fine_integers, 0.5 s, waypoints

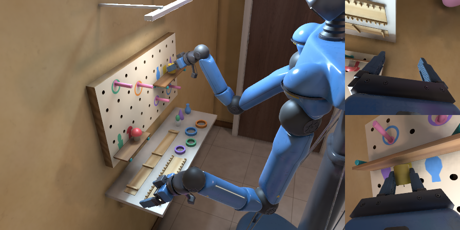R 711 -257 389, 81 -22 -54, 26 97 0, 39. L 516 398 178, 76 0 -64, 1 100 0, 90. Base. Camera 143 951 949, 36 -76 -54, -91 -41 -5
71059,-25706,38876,2805,21273,-1561,3856,51579,39849,17791,76,22711,-27,9007,0,0,0

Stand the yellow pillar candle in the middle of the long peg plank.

71751,-25767,37359,2807,21282,-1564,5356,51570,39829,17778,77,22711,-26,9007,-4,1,0
